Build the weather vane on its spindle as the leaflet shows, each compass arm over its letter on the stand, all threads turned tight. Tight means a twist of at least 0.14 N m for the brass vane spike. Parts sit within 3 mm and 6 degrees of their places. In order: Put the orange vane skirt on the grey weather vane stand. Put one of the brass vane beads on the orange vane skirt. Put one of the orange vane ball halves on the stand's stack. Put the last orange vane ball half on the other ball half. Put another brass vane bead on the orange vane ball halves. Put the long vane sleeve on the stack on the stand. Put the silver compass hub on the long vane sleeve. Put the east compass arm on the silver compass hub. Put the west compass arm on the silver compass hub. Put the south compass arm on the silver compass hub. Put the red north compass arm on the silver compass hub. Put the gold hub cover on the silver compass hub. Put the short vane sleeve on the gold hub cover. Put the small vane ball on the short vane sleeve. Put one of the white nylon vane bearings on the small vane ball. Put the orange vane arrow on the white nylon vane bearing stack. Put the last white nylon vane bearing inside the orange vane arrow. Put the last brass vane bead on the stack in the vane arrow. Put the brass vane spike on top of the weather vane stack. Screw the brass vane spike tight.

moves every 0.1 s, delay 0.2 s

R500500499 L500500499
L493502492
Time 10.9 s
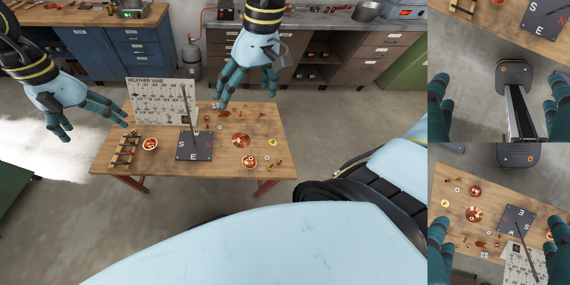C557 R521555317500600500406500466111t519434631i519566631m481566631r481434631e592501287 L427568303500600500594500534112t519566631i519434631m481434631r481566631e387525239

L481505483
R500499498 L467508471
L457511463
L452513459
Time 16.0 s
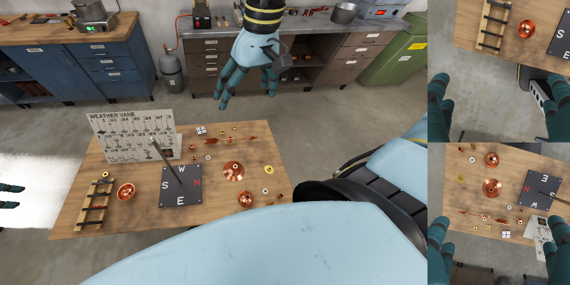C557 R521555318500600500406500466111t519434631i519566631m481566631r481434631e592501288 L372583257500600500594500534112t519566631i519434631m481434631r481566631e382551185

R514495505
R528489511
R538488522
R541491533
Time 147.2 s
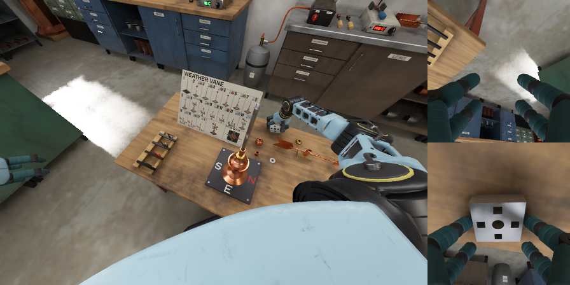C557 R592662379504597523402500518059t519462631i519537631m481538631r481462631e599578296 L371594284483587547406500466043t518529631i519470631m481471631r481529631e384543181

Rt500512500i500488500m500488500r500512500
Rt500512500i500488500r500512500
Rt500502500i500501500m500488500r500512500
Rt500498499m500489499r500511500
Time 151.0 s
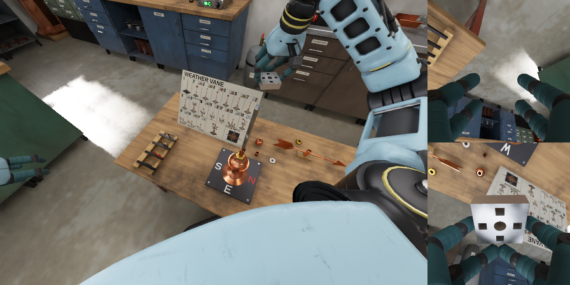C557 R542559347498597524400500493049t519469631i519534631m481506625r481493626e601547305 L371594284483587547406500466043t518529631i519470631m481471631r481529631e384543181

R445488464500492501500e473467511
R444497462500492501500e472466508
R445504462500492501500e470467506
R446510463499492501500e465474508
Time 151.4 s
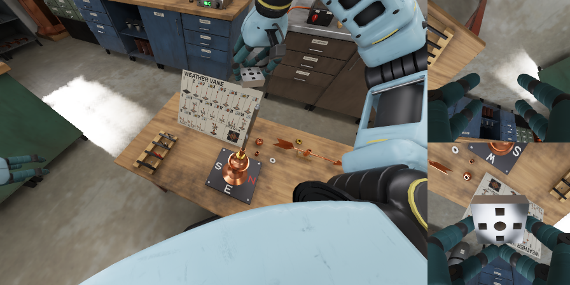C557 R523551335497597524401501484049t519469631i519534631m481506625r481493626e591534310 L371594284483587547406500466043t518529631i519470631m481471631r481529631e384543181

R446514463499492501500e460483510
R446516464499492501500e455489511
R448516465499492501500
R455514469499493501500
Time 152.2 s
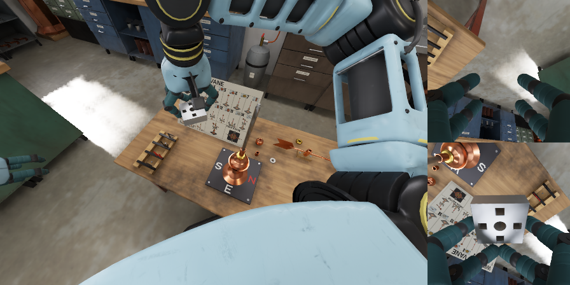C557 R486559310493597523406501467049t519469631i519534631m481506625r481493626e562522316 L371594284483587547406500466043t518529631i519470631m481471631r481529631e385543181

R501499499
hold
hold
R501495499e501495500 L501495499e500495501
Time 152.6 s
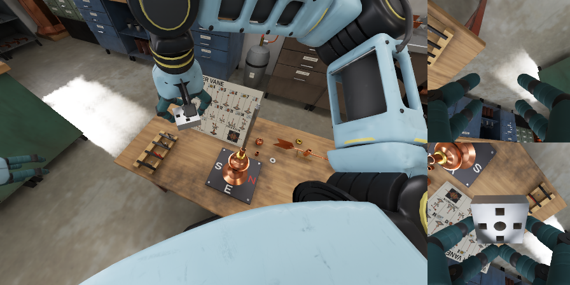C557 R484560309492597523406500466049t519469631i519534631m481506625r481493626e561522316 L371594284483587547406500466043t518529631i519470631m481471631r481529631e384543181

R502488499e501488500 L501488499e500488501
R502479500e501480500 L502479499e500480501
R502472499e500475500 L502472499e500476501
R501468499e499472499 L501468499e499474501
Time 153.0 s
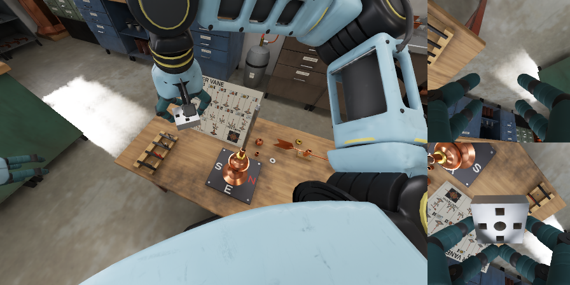C557 R484559309492597523406500466049t519469631i519534631m481506625r481493626e562522316 L371594284483587547406500466043t518529631i519470631m481471631r481529631e385543181

R501470499e499473499 L501470499e499475501
R501474499e500476500 L501473499e499476501
R502476499e500477501 L501476500e499477501
R502475500e500476501 L501475500e499476501
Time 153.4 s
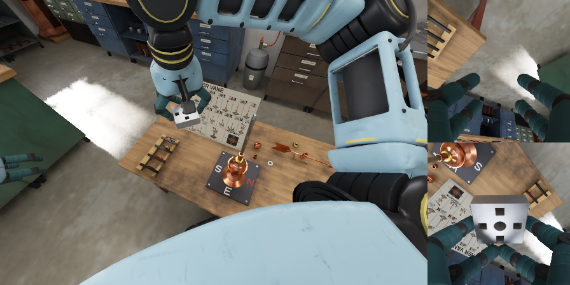C557 R484558309492597523406500466049t519469631i519534631m481506625r481493626e561521316 L371592284483587547406500466043t518529631i519470631m481471631r481529631e385542181

R502473500e500474500 L502473500e499474501
R502474499e500475500 L502473499e500474501
R502479499e500477500 L502478499e500476501
R502486499e500483501 L501487499e499481501
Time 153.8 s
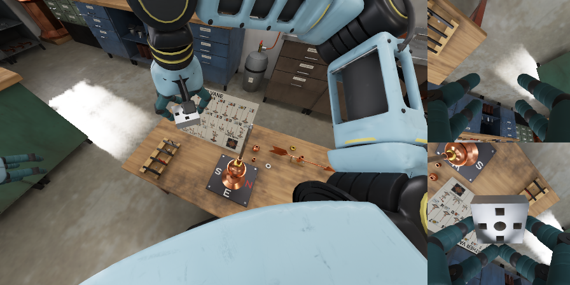C557 R484558310492597523406500466049t519469631i519534631m481506625r481493626e561521316 L371592284483587547406500466043t518529631i519470631m481471631r481529631e385543181

R501494499 L501494499
hold
R501499499
hold
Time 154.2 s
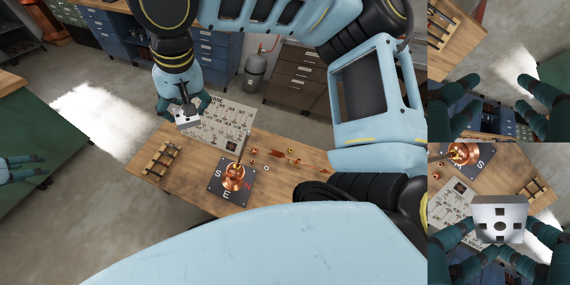C557 R484560310492597523406500466049t519469631i519534631m481506625r481493626e561522316 L371594284483587547406500466043t518529631i519470631m481471631r481529631e385543181

hold
hold
B500501497
B500502489
B499505477
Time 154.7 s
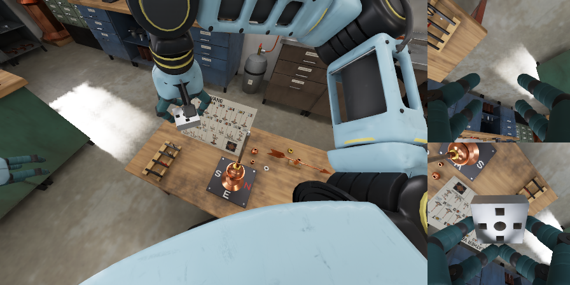C557 R484560309492597523406500466049t519469631i519534631m481506625r481493626e561522316 L371594284483587547406500466043t518529631i519470631m481471631r481529631e385543181

B498507466
B498510456
B498512446
B498513438
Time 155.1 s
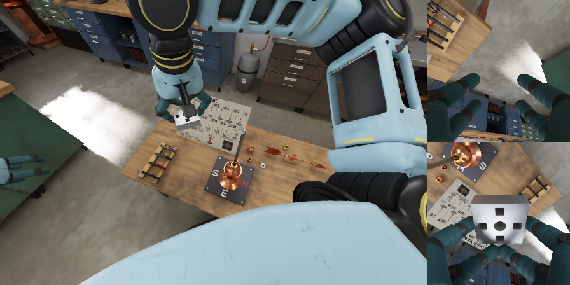C557 R484560309492597523406500466049t519469631i519534631m481506625r481493626e561522316 L371594283483587547406500466043t518529631i519470631m481471631r481529631e385543181

B498514432
B498516427
B497517423
B497517422
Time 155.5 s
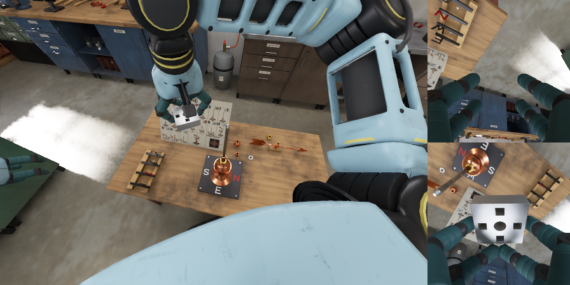C557 R484560309492597523406500466049t519469631i519534631m481506625r481493626e561522316 L371594284483587547406500466043t518529631i519470631m481471631r481529631e385543181

B497517423
B498516424
B498515428
B498514434
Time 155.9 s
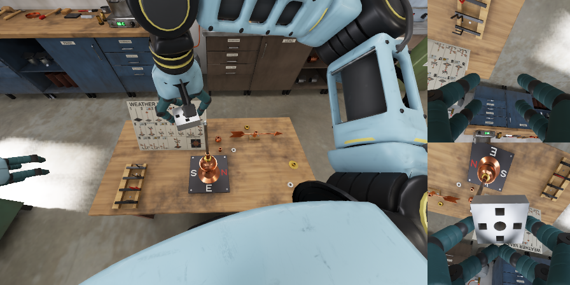C557 R484560309492597523406500466049t519469631i519534631m481506625r481493626e561522316 L371594284483587547406500466043t518529631i519470631m481471631r481529631e385543181

B498513441
B498511448
B498509458
B499507469
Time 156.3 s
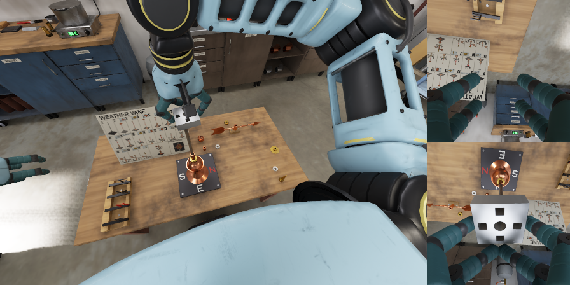C557 R484560309492597523406500466049t519469631i519534631m481506625r481493626e562522316 L371594284483587547406500466043t518529631i519470631m481471631r481529631e385543181

B499504480
B499502491
hold
hold
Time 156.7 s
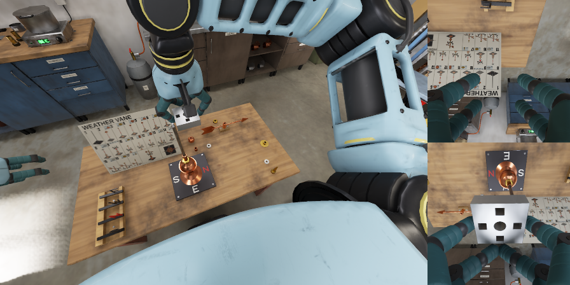C557 R484560309492597523406500466049t519469631i519534631m481506625r481493626e562522316 L371594284483587547406500466043t518529631i519470631m481471631r481529631e385543181

hold
hold
R495511504500499500500
R486522510
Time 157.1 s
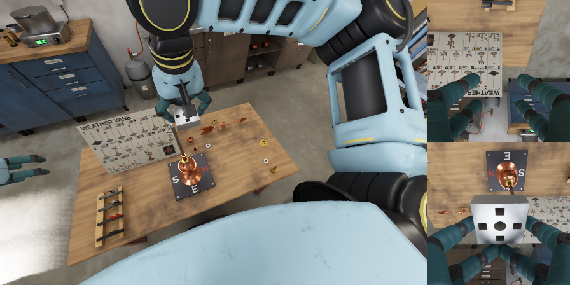C557 R484560309492597523406500466049t519469631i519534631m481506625r481493626e561522316 L371594284483587547406500466043t518529631i519470631m481471631r481529631e385543181

R474527519500498500500
R466523524
R467516523
R474509517
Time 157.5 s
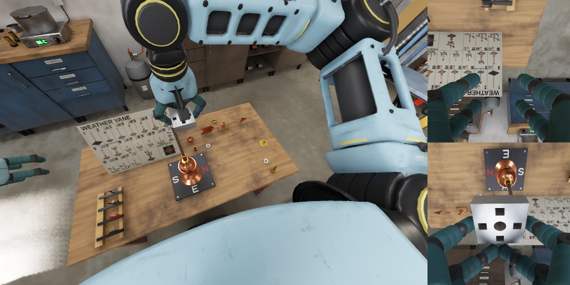C557 R479566313492597523406500465049t519469631i519534631m481506625r481493626e557525317 L371594284483587547406500466043t518529631i519470631m481471631r481529631e384543181

R486503509
R495500503
hold
hold
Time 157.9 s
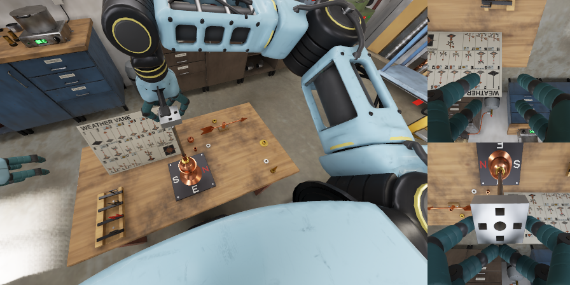C557 R469570320492597522407501464049t519469631i519534631m481506625r481493626e550527317 L371594283483587547406500466043t518529631i519470631m481471631r481529631e385542181

hold
hold
hold
R502499499
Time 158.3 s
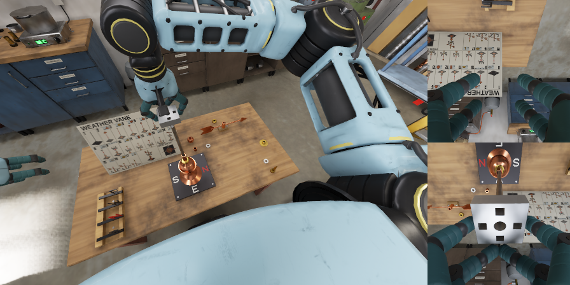C557 R469570320492597523407500464049t519469631i519534631m481506625r481493626e549527317 L371594283483587547406500466043t518529631i519470631m481471631r481529631e385543181

R503499500
hold
hold
R502499499
hold
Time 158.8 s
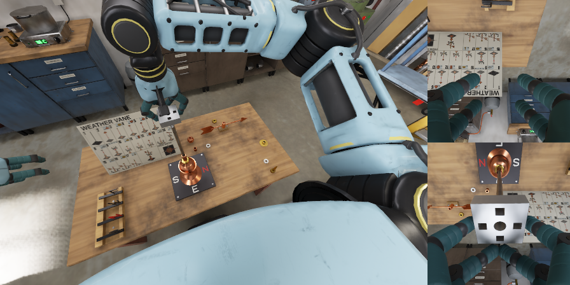C557 R469570320491597523407500464049t519469631i519534631m481506625r481493626e549527317 L371594283483587547406500466043t518529631i519470631m481471631r481529631e385543181

hold
R502502499
R502506499
R502510499
R501512499
R501513499
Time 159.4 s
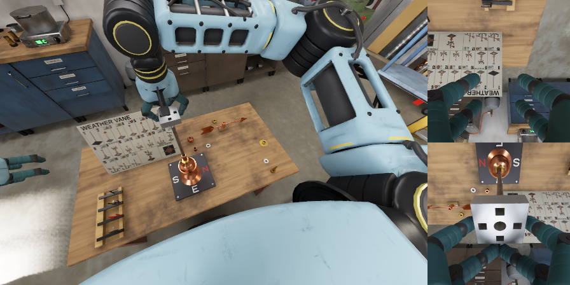C557 R469572320492597523407500464049t519469631i519534631m481506625r481493626e549528318 L371594283483587547406500466043t518529631i519470631m481471631r481529631e385543181

R502513499e501503501
R502513499
R502514499
R502518499503500502500
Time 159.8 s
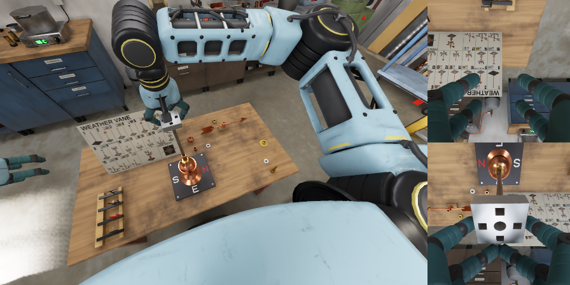C557 R469576320492597523407500464049t519469631i519534631m481506625r481493626e549530318 L371594283483587547406500466043t518529631i519470631m481471631r481529631e385543181

R502522498507500503500
R503523497516500506500
R504523495524500509500
R504523494529500511500
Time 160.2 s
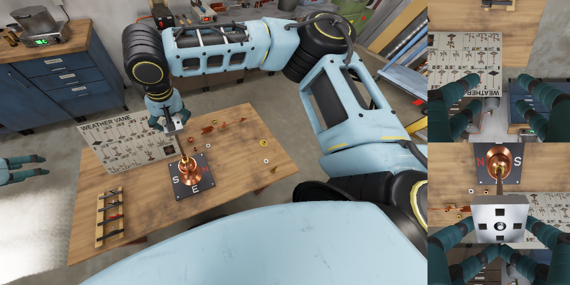C557 R469583320490596526407500464049t519469631i519535631m481506625r481493626e550532319 L371594283483587547406500466043t518529631i519470631m481471631r481529631e385543181

R504527494529499511500
R503538496521499509500e486510500
R502550497511499505500
R502558499
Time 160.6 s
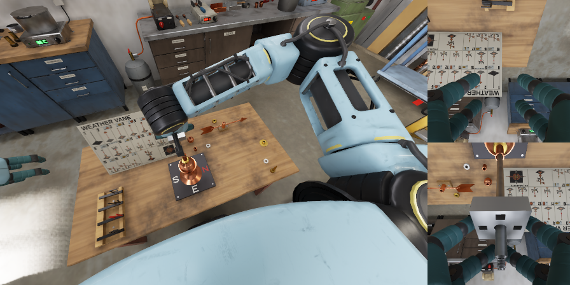C557 R470591319480581555406501465049t519469631i519535631m481506625r481493626e550533320 L371594284483587547406500466043t518529631i519470631m481471631r481529631e385543182

R502560499
R502555499
R502547499
R502534499e491517498
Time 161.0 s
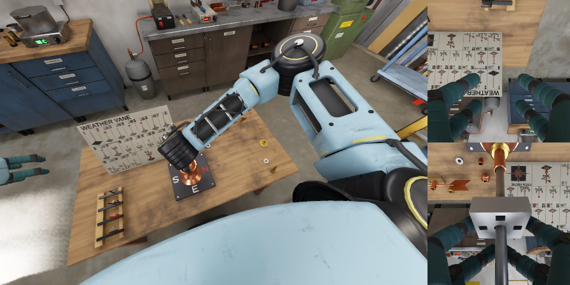C557 R470611319476574563407500464049t519469631i519535631m481506625r481493626e545541320 L371594284483587547406500466043t518529631i519470631m481471631r481529631e385543181

R502522499t500514497i500477495m500498499r500502499
Rt500505499i500492499m500499499r500501499
R501504500t500499500i500501500m500501500r500499500
Rt500497500i500503500m500503500r500497500
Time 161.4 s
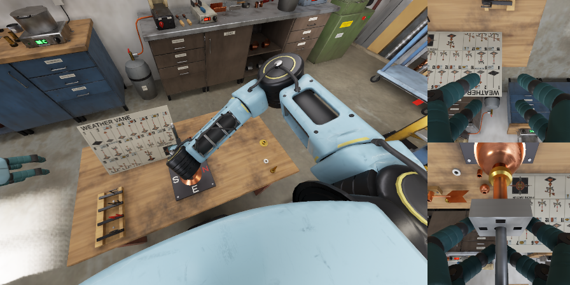C557 R470625319476574563407500464050t519469631i519535631m481506625r481493626e542549319 L371594284483587547406500466043t518529631i519470631m481471631r481529631e385543181

Rt500495500i500505500m500505501r500495501
Rt500487500i500513500m500526505r500474505
Rt500489500i500511500m500528505r500472505
Rt500496500i500504500m500526504r500475504
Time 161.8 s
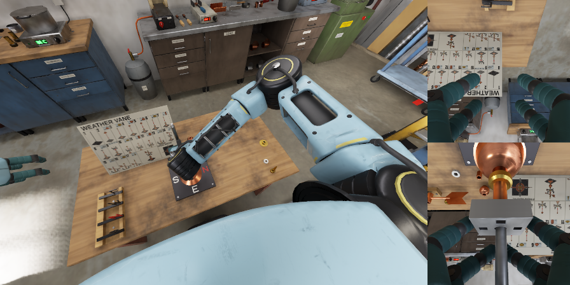C557 R470626319476574562407500464056t519466631i519538631m481509626r481491626e541550319 L371594284483587547406500466043t518529631i519470631m481471631r481529631e385543181

Rt500502500i500496499m500515501r500485501
Ri500493499m500508500r500492500
Ri500495500m500504500
hold
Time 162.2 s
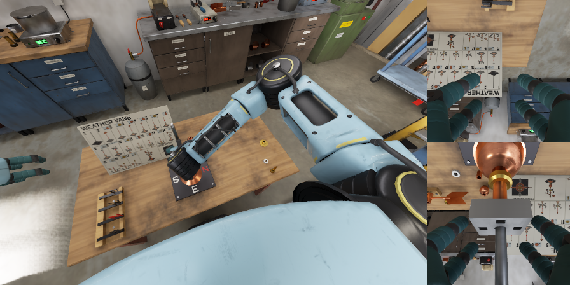C557 R470626319476574562407500464072t519458631i519546631m481536631r481464631e541550319 L371594284483587547406500466043t518529631i519470631m481471631r481529631e385543181

hold
R506493487m500501500 L502511501498493499500t500489500i500511500m500511500r500489500
R512486474 L502524503495485498500t500497500i500505500m500504500r500496500
R516477465 L502537505493477497500t500497500m500503500r500496500
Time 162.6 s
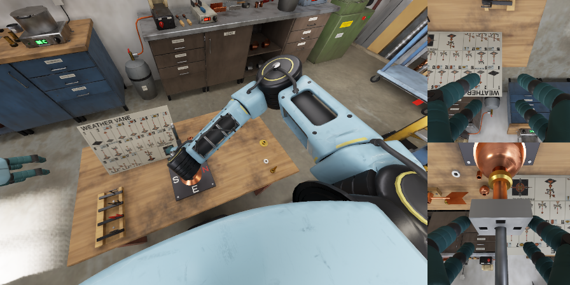C557 R470626319476574562407500464065t519459631i519541631m481540631r481460631e541550319 L371594284483587547406500466043t518529631i519470631m481471631r481529631e385543181

R517470466 L502544506492472496500t500495500i500505500m500505500r500495500
R517459477 L503548507492469495500t500495500m500505500
R516448489e516472502 L503550506492469494500t500495500
R516441499e523467501 L503550505493469493500i500503499r500497499
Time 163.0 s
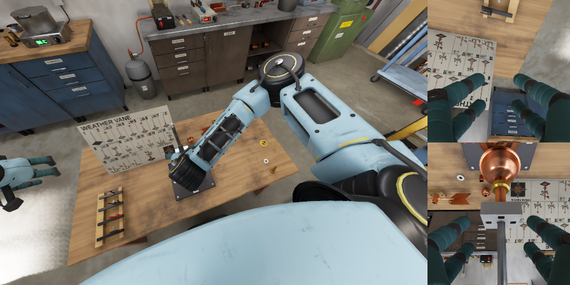C557 R475617307475574562407500463065t519459631i519541631m481540631r481460631e542546320 L371608285476591533420500440029t518522631i519477631m481477631r481522631e380548193

R515438504e527465499 L503550505494469492500t500495499i500508498m500508498r500492498
R515437506 L503549504495469492500t500498499i500503499m500502499r500497499
R514437507 L503550503496469492500t501500500i500500501m500500501r500501501
R514437507 L503550503496469491500t500502500m500497501
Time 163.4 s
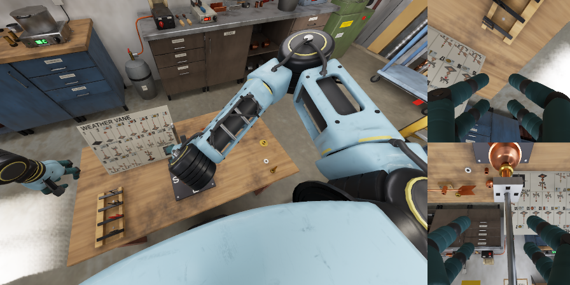C557 R479599306475575562407500463065t519459631i519541631m481540631r481460631e549537320 L371624287475595517444500417021t518519631i519482630m481482631r481518630e378553203

R514437507500501499500 L503550503497469490500t500502501r500503501
R514437508 L503549503499469490500
R514437508e526477489 L503549502500469490500
R515437507500500500500e526478487 L504549502501469491500e508521521
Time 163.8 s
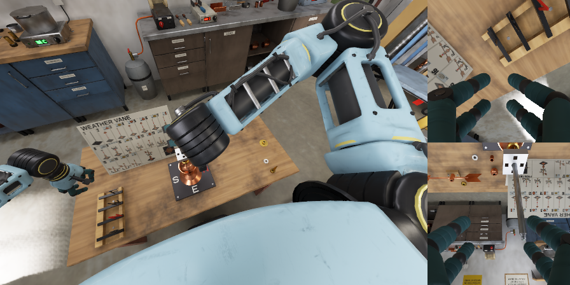C557 R484577309476575562407500464065t519459631i519541631m481540631r481460631e560527318 L372642288482598503479500402020t519518631i519482631m481482631r481518631e379562214

R516437507 L504547501502470491500
R521440511 L504540501502475493500
R527444515499501500500 L503530501503480494500
R537455521 L503518500502488497500
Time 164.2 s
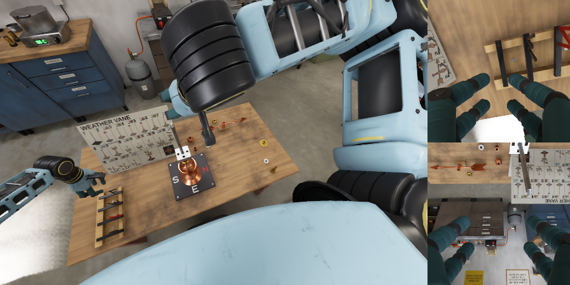C557 R489554312476575562407500464065t519459631i519541631m481540631r481460631e570519313 L373660289494600498518499402021t519519631i519482631m481481631r481519631e381569222

R546466525
R553480529
R556490531499501499500e552523481
R557497532e550525477
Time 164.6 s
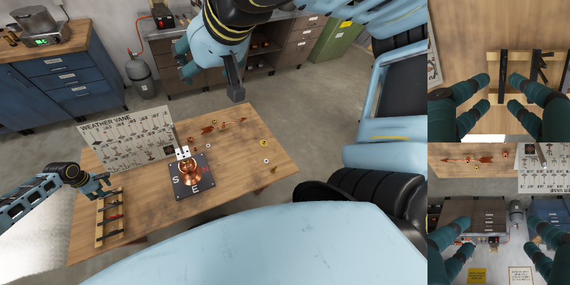C557 R500538319476576561407500464065t519459631i519541631m481540631r481460631e582519309 L374669289500600499535500406021t519519631i519482631m481481631r481519631e384574224

R557499533499501499500e546526474
R556500533e540526473
R556500532499501499500e534524473
R556503532e530523472
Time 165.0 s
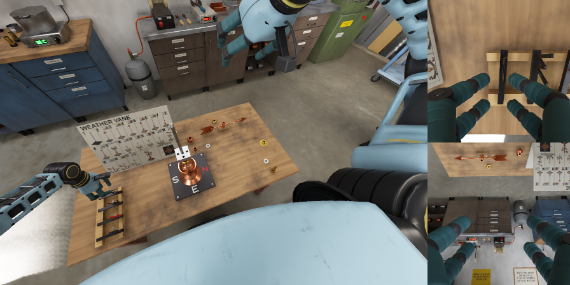C557 R519535331477577560407500464065t519459631i519541631m481540631r481460631e600528301 L374669289499600500535500406021t519519631i519482631m481481631r481519631e383574224

R556507531e526521471
R554515531499501499500
R552524529
R547534526
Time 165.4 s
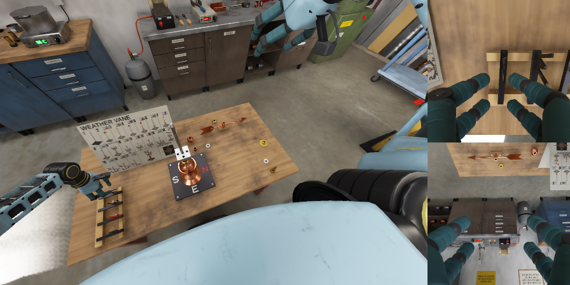C557 R539536343477578559407500464065t519459631i519541631m481540631r481460631e612536291 L374669289499600500535500406021t519519631i519482631m481481631r481519631e383574224

R542539523500502500500
R533537518
R524531512500501499500
R514519506
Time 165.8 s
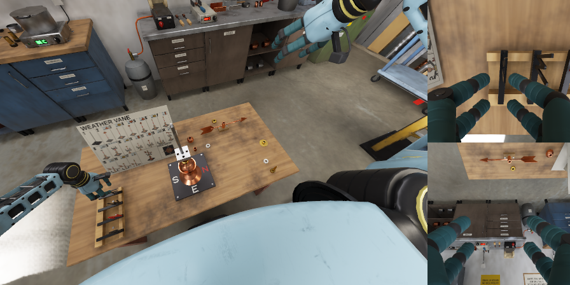C557 R555547353478578558406499465065t519459631i519541631m481540631r481460631e619543280 L374669289499600500535500406021t519519631i519482631m481481631r481519631e383574224

hold
hold
hold
hold
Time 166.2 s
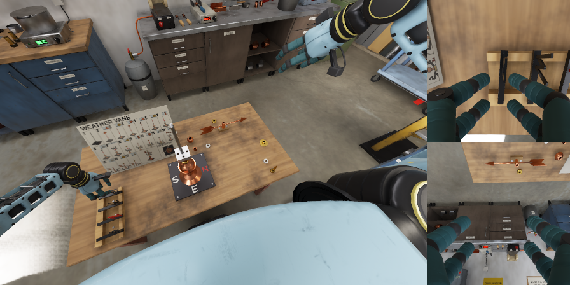C557 R562556356479579558406500466065t519459631i519541631m481540631r481460631e621546275 L374669289499600500535500406021t519519631i519482631m481481631r481519631e383574224

hold
R500499499
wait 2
L499514497500501500500
L498527494500503500500
L497536493500504499500
L497534493
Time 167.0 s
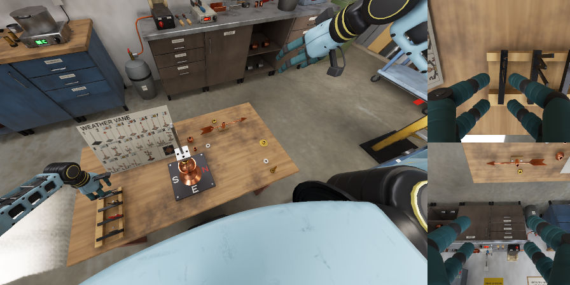C557 R562555356479579558406500466065t519459631i519541631m481540631r481460631e621546275 L373670289499600500535500406021t519519631i519482631m481481631r481519631e383574225

L498528495501502500500
R500500499 L499520497
L500512498
hold
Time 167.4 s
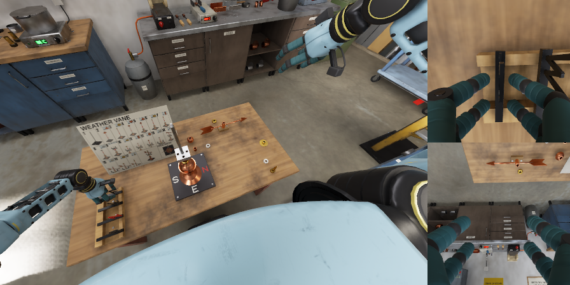C557 R562555356479579558406500466065t519459631i519541631m481540631r481460631e621546275 L373682287501600500531499405021t519519631i519482631m481481631r481519631e387580228

hold
Lt500495500i500506500m500505500r500495500
hold
Lt500494500
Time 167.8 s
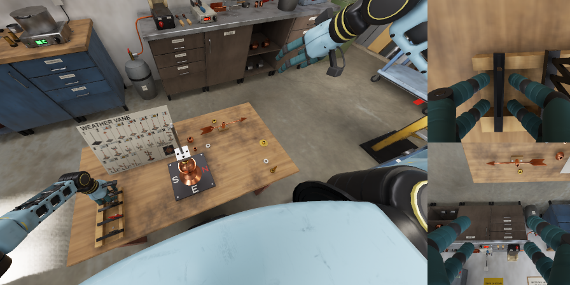C557 R562556356479579558406500466065t519459631i519541631m481540631r481460631e621546275 L372685287500600500531500405021t519519631i519482631m481481631r481519631e389582229

Lt500494500i500506500m500505500r500495500
Lt500494500i500506500m500505500r500495500
Lt500500499i500501500m500505500r500495500
Lt500495498i500508497m500506498r500494498
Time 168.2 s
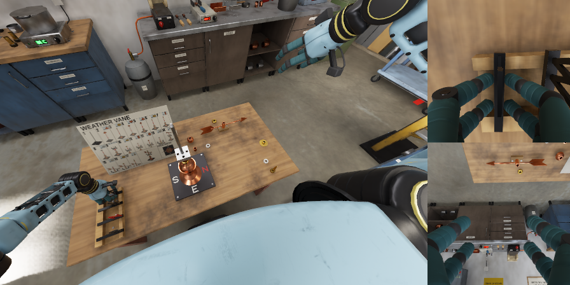C557 R562556356479579558406500466065t519459631i519541631m481540631r481460631e621546275 L372685287500600500531500405010t519513631i519487632m481486631r481514631e389582229

Lt500487494i500520490m500517492r500483492
Lt500479490i500530482m500527484r500473484
Lt500478489i500532480m500530482r500470482
Lt500479489m500529482r500471482
Lt500480489
